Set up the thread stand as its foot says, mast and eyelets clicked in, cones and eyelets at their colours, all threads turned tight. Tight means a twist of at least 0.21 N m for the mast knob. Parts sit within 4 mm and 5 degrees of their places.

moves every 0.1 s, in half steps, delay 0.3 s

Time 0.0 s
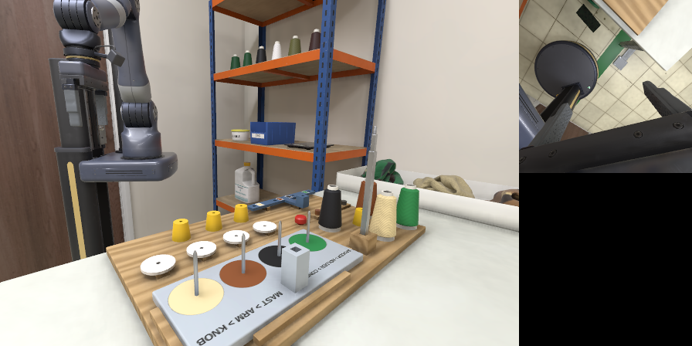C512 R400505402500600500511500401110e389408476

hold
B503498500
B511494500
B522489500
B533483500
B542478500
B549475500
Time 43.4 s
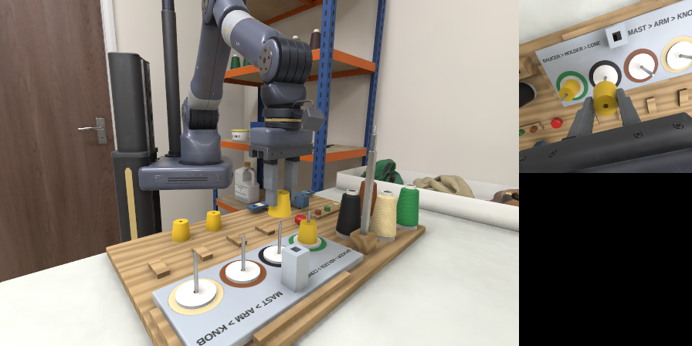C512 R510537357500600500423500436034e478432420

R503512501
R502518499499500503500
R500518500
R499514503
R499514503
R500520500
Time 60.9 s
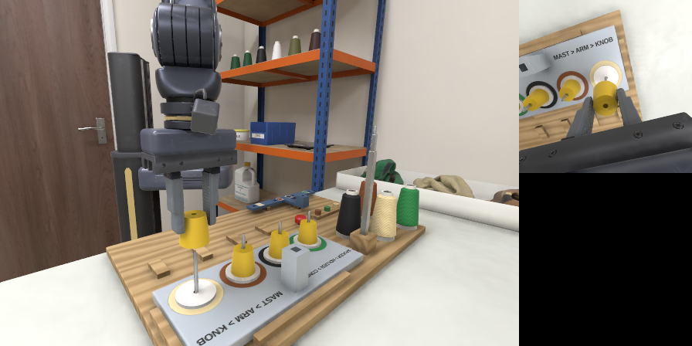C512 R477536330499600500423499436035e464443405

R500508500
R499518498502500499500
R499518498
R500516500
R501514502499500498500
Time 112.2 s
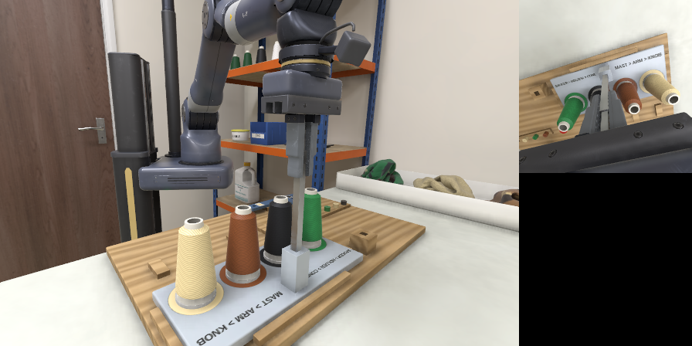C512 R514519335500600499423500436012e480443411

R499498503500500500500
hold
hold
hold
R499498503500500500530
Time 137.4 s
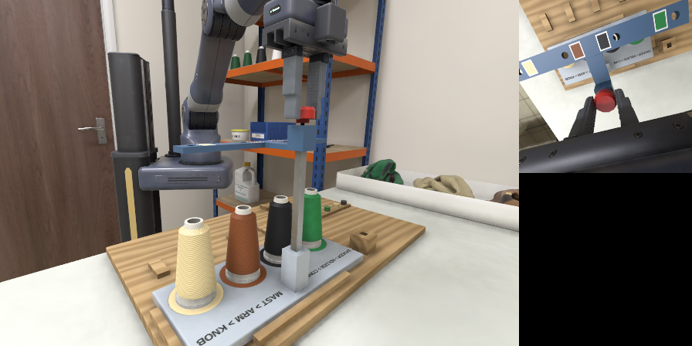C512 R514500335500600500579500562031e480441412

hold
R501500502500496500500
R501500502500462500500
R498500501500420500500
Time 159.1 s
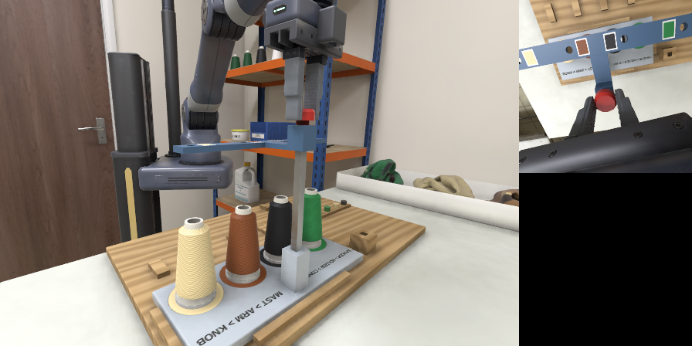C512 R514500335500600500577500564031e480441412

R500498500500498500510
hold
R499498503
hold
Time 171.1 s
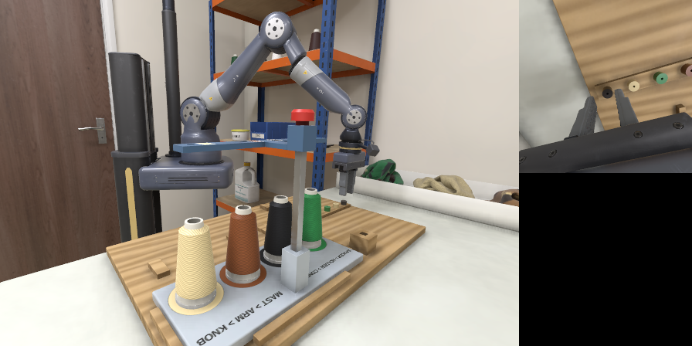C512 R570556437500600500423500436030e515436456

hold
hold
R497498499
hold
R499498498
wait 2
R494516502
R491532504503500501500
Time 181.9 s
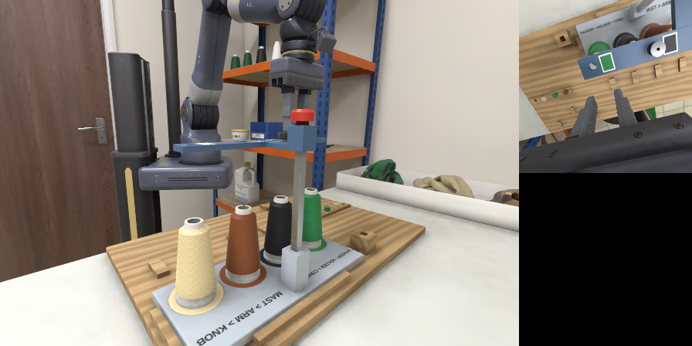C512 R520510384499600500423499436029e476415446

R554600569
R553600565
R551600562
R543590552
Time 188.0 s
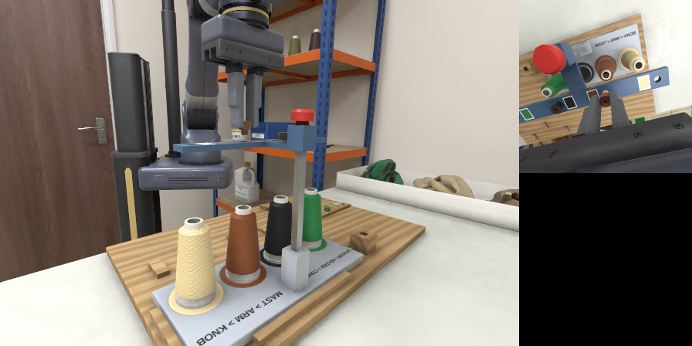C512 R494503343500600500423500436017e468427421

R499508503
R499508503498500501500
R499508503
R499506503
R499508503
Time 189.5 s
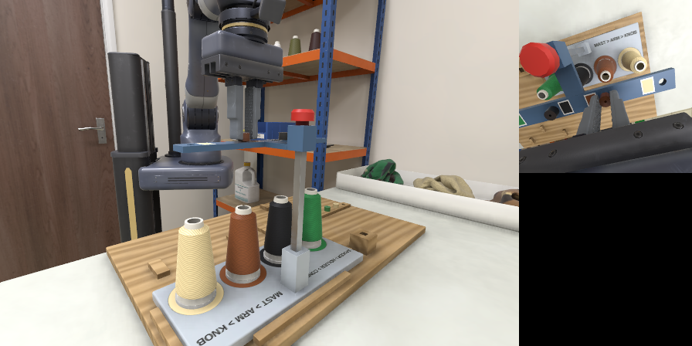C512 R494507343499600499423499436017e469428421

R501526502
R501530502
hold
hold
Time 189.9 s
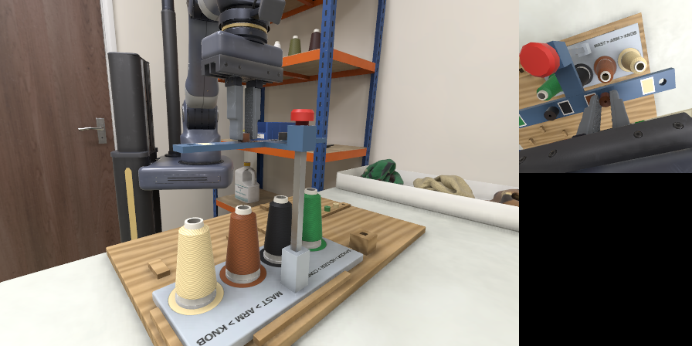C512 R494508343500600499423499436017e469427421

hold
R500518500
R501508502
R501502502
R501496502
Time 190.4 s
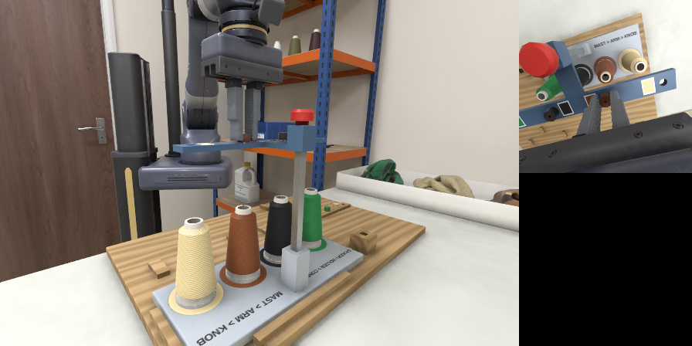C512 R494508343500600499423499436017e469428421

R498494501
hold
hold
R499498503
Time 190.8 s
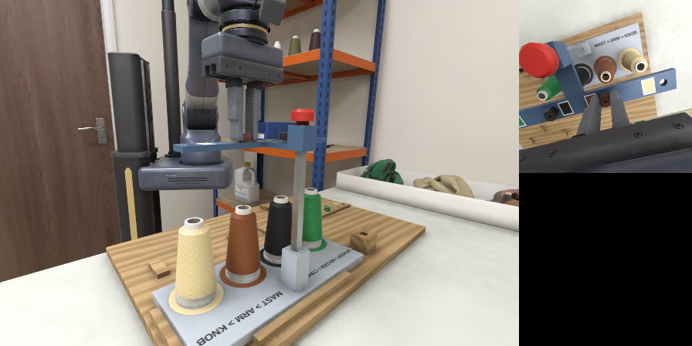C512 R494508343500600499423499436017e469428421

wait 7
R499498503500500500512
hold
hold
R501500502
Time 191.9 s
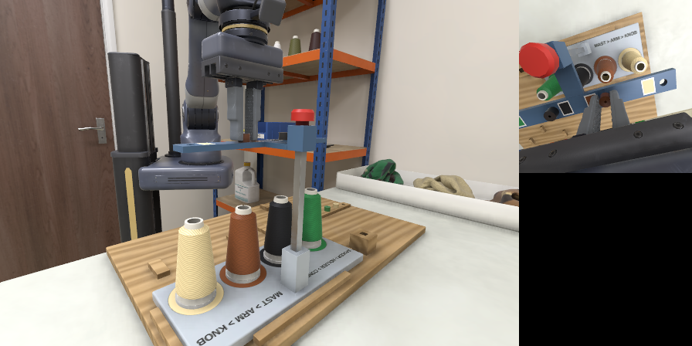C512 R494508343500600499423499436021e469427421

hold
R501488502
R501468502
R502450512
R506442528
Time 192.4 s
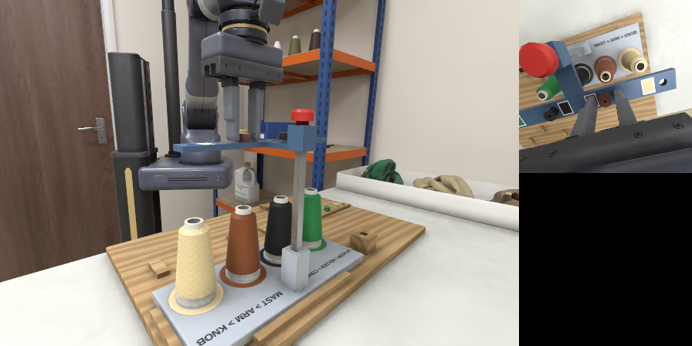C512 R494507343500600499423499436029e469427421

R517458556
R528490586
R542524598
R556546601
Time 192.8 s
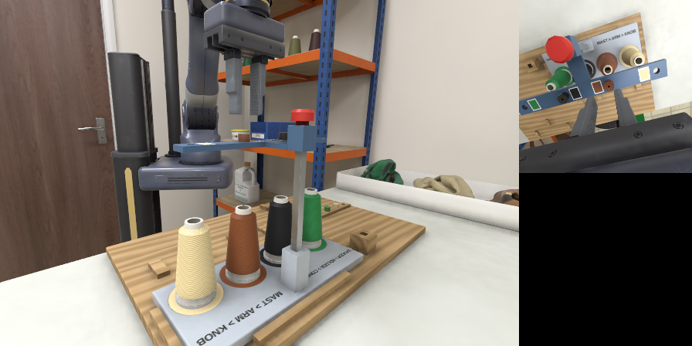C512 R496497349500600499423499436029e468422428

R566560595
R568566589
R568568583
R570570582
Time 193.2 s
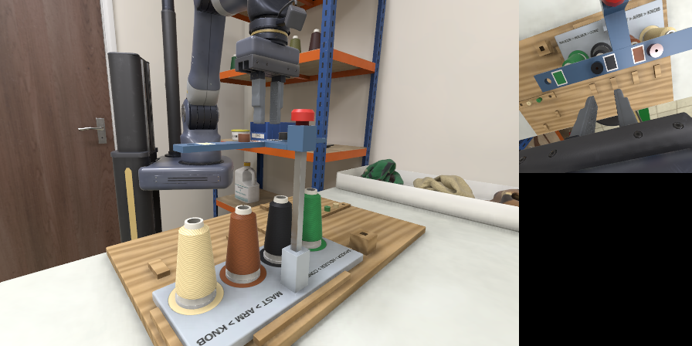C512 R507506370499600499423499436029e470416440

R571572580
R570572578
R570570578
R570572578
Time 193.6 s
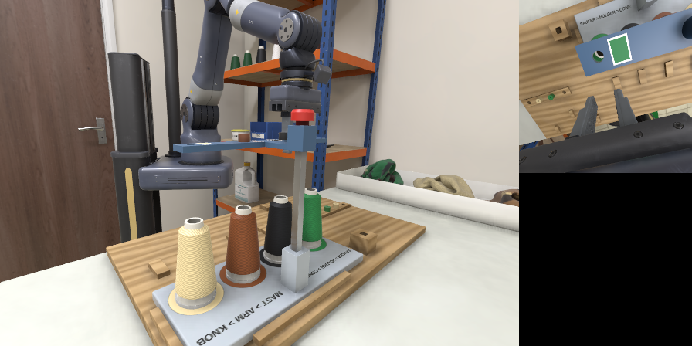C512 R522521388499600499423499436029e478417443

R570572578
R570570578
R566568578
R561566575
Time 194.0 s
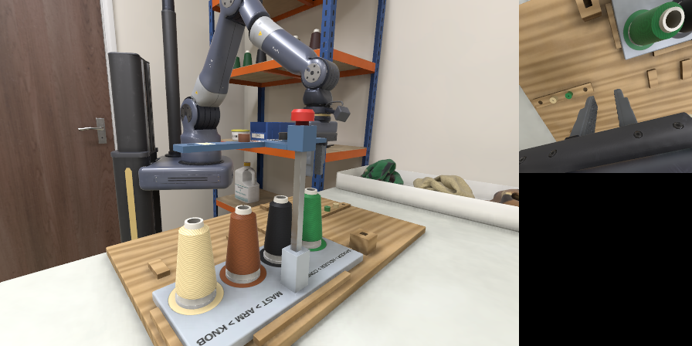C512 R538538405499600499423499436029e491422445

R546558558
R524546529
R508528510
R501512502
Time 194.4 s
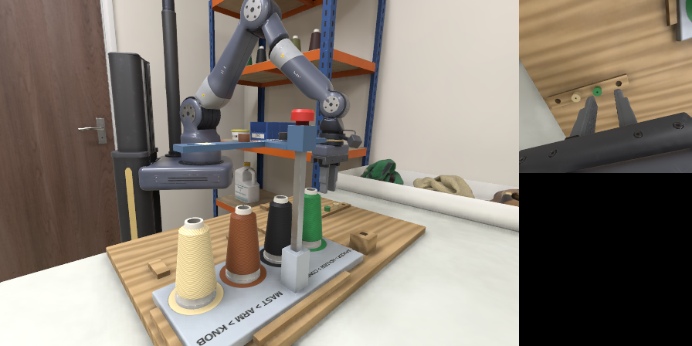C512 R551552421499600499423499436029e504429448

R498500501502500499500
hold
hold
R496510501
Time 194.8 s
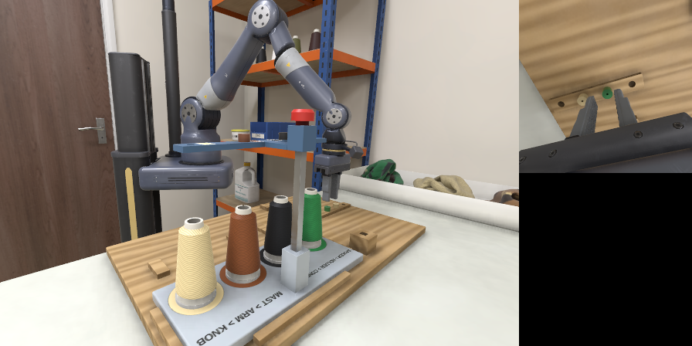C512 R552556422500600500423499436029e506432448

R493526503
R493534503
R494532502
R498522501
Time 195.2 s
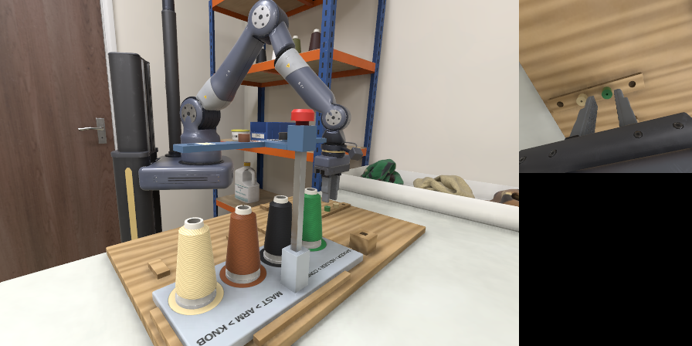C512 R552559422500600500423500436029e507433447

hold
R498502501
R498500501499500498471
hold
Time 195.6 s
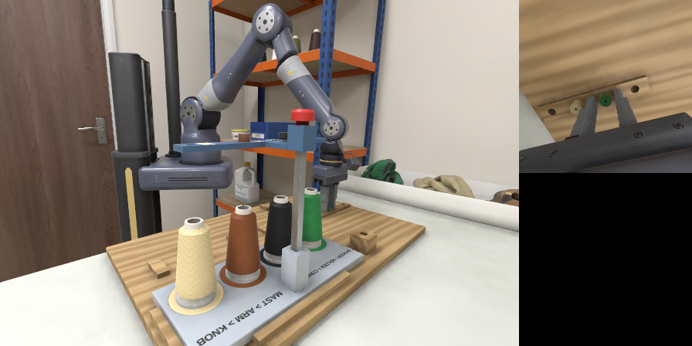C512 R551564423500600500423500436029e510436446

hold
hold
hold
hold
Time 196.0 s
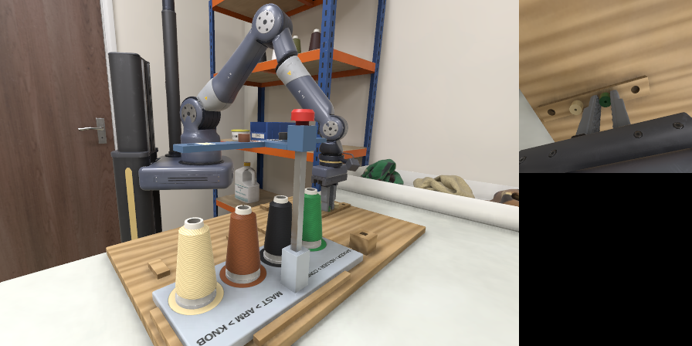C512 R551564423500600500423500436017e509435446

hold
hold
R497498499
hold
R497498499
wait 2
R498482501
R497462497
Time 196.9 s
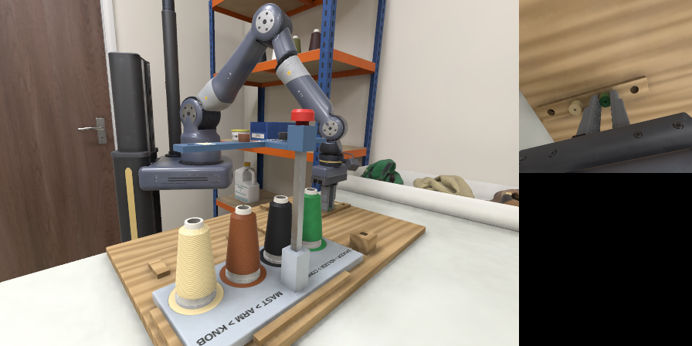C512 R551564422500600500423500436017e509435446

R493436488
R489416476
R478406455
R467408436
R464408428
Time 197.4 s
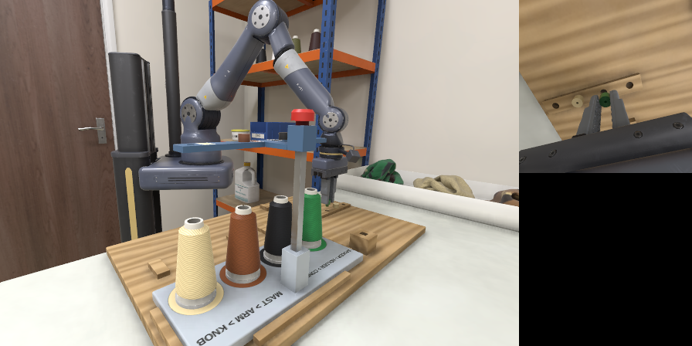C512 R550553420500600500423500436017e502428448

R465404426501500502500
R465406430
R464404428
R463406426
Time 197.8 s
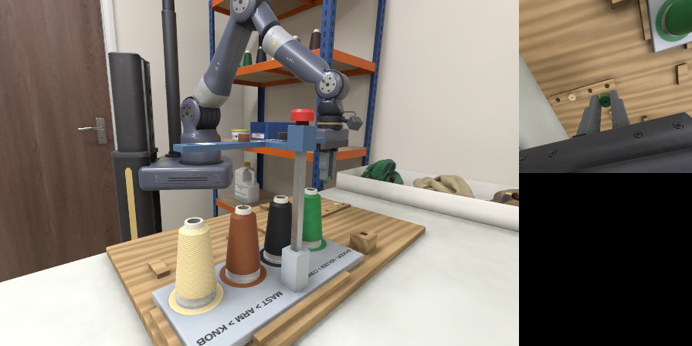C512 R544533407501600500423501436017e490421446

R463412426
R461416421
R460424419
R465452426
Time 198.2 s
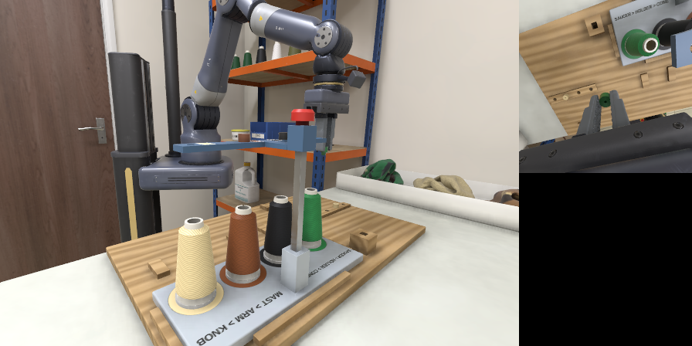C512 R536512391500600500423500436017e482418444

R469482437
R481512462
R492526484
R496522495
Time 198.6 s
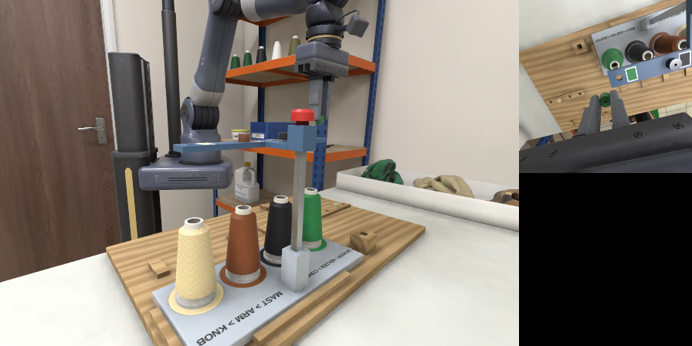C512 R528499374500600501423500436017e479420438

hold
R501500502
hold
hold
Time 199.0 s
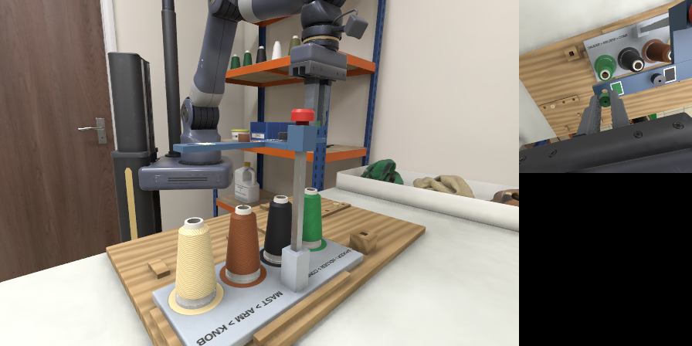C512 R526503370499600500423500436017e480421436

hold
R499500503
R500506504501500497500
R500508504
R499510503
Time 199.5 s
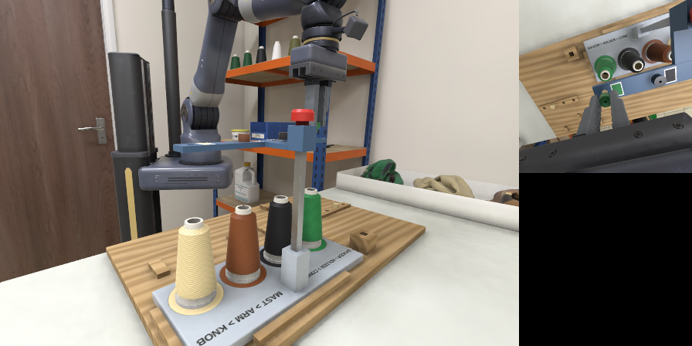C512 R526503370500600500423500436017e480421436

R499510503
R499510503
R499508503
hold
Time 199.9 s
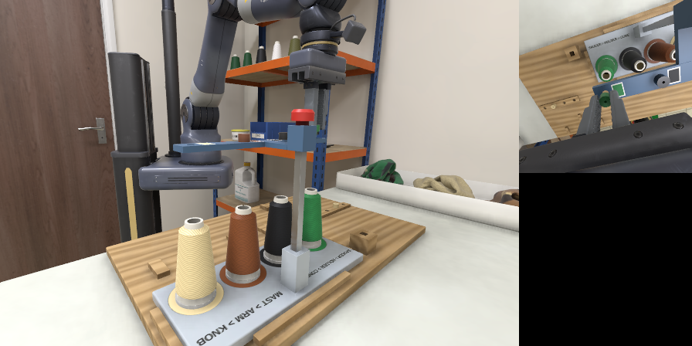C512 R526505370501600501423501436017e480421436

hold
hold
R499504503
R499510503
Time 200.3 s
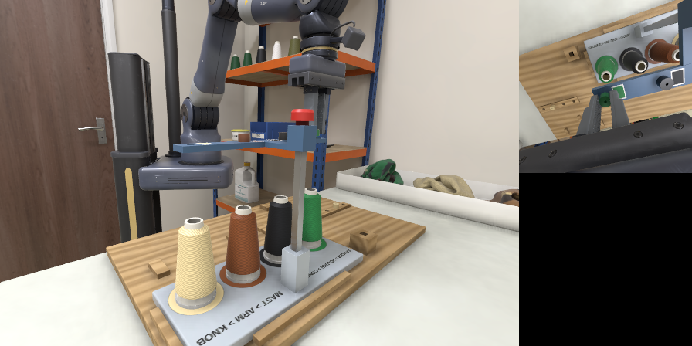C512 R526507370501600501423501436017e480421435

R499514503
R499516503
R499520503
R499524503
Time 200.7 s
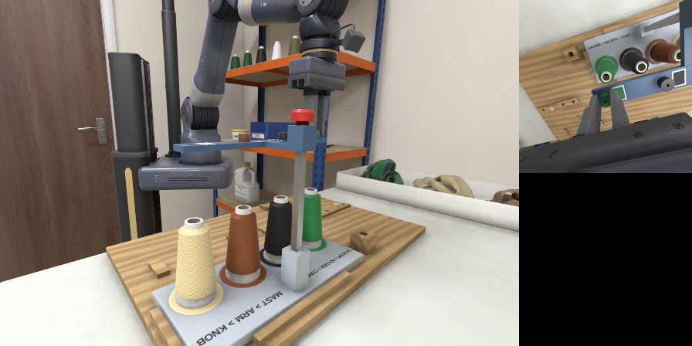C512 R526508370501600500423501436017e480422435

R499524503
hold
hold
R499514503
R499506503
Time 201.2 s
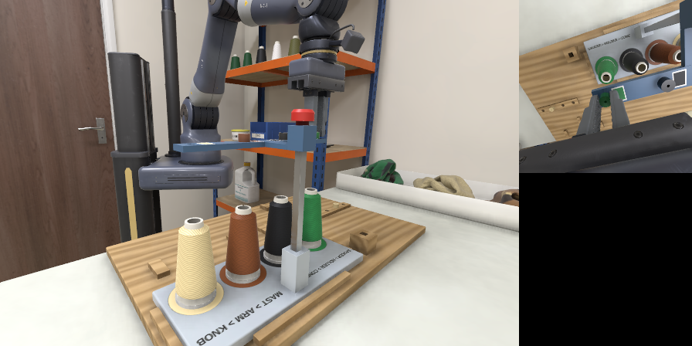C512 R526508370501600500423501436017e480422435

R499500503
R499496503
R499496503
hold
hold
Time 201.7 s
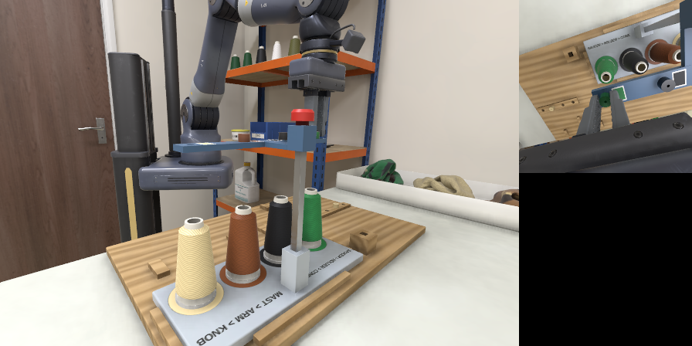C512 R526508370501600500423501436017e480422435

R499496503502500499512
hold
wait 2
R499490503
R499470503
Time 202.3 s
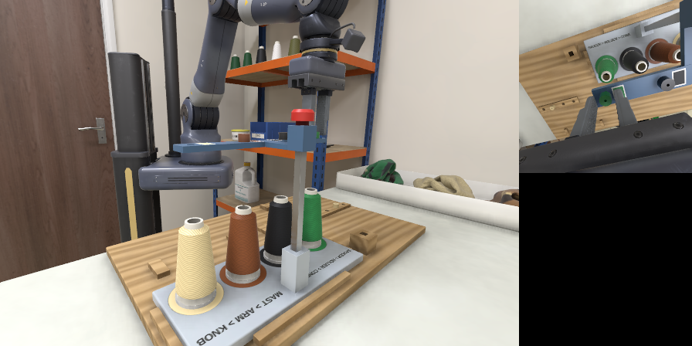C512 R526507370501600501423501436029e480422435

R503456507
R512450519
R522474541
R536514566
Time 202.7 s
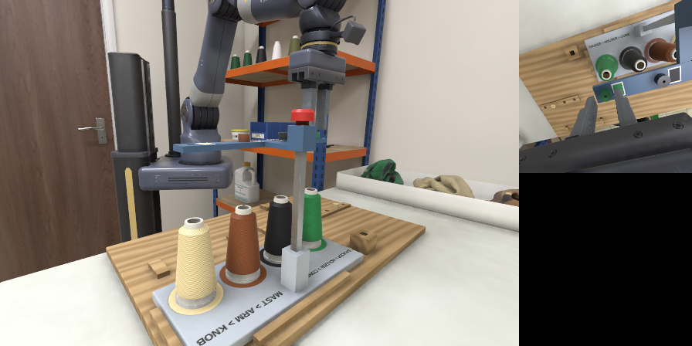C512 R527502371501600501423501436029e479421437

R548546582
R552566591
R553576595
R552580591500500500500
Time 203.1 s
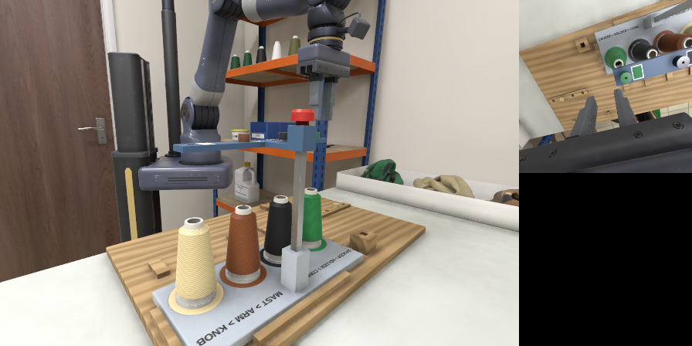C512 R534503384501600501423501436029e481418443

R551584590
R548588587500500500500
R546590581
R547594583
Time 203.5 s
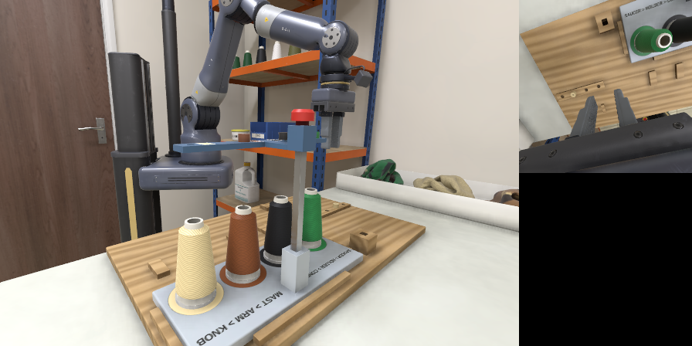C512 R546521404500600501423501436029e489419448

R545594579
R540590572
R530580557
R517558532
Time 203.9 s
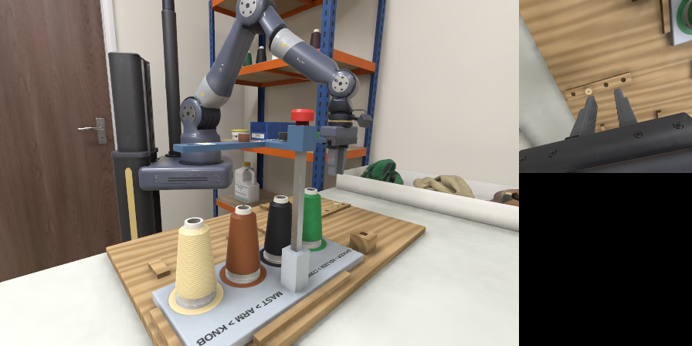C512 R556541421500600501423500436029e501426451

R508534514
hold
hold
R497498499
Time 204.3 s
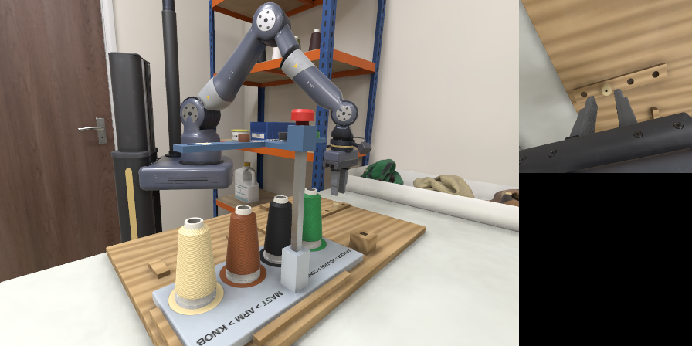C512 R561555430500600501423501436029e510433452

hold
R496508500498500501500
R490526497
R490536497
R495534498
